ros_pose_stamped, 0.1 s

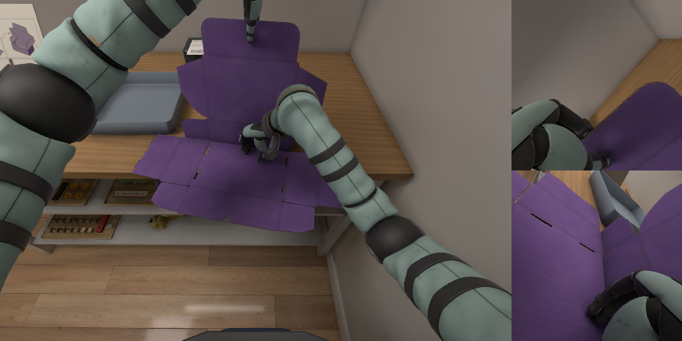R 569 6 856, 0 0 -100, 64 76 0, 31, tips 13 18 104, 18 61 105, 3 61 105. L 651 9 1103, 15 0 -99, -99 4 -15, 0, tips 11 -38 103, 18 -48 106, 4 -50 107. Base. Head 0 40. Camera 187 -1 1284, 61 0 -79, 0 -100 0
right_pose: {position: {x: 0.5693, y: 0.0057, z: 0.8564}, orientation: {x: -0.343, y: -0.939, z: 0.000, w: 0.000}}
right_gripper: {position: 0.0306}
right_thumb: {thumb_x: 0.0135, thumb_y: 0.0177, thumb_z: 0.1042}
right_index: {index_x: 0.0176, index_y: 0.0610, index_z: 0.1051}
right_middle: {middle_x: 0.0035, middle_y: 0.0610, middle_z: 0.1052}
left_pose: {position: {x: 0.6510, y: 0.0085, z: 1.1031}, orientation: {x: -0.691, y: 0.719, z: -0.049, w: 0.054}}
left_gripper: {position: 0.0000}
left_thumb: {thumb_x: 0.0110, thumb_y: -0.0384, thumb_z: 0.1033}
left_index: {index_x: 0.0178, index_y: -0.0480, index_z: 0.1063}
left_middle: {middle_x: 0.0040, middle_y: -0.0499, middle_z: 0.1067}
base: {forward: 0.0000, left: 0.0000, turn_left: 0.000}
head: {pan: 0.002, tilt: 0.699}

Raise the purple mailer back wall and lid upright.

right_pose: {position: {x: 0.5751, y: 0.0016, z: 0.8529}, orientation: {x: -0.322, y: -0.947, z: 0.000, w: 0.001}}
right_gripper: {position: 0.0315}
right_thumb: {thumb_x: 0.0130, thumb_y: 0.0174, thumb_z: 0.1042}
right_index: {index_x: 0.0178, index_y: 0.0616, index_z: 0.1052}
left_pose: {position: {x: 0.6530, y: 0.0082, z: 1.0997}, orientation: {x: -0.694, y: 0.717, z: -0.045, w: 0.051}}
left_thumb: {thumb_x: 0.0108, thumb_y: -0.0491, thumb_z: 0.0988}
left_index: {index_x: 0.0171, index_y: -0.0414, index_z: 0.1043}
left_middle: {middle_x: 0.0041, middle_y: -0.0425, middle_z: 0.1035}
base: {forward: -0.0001, left: 0.0001, turn_left: 0.000}
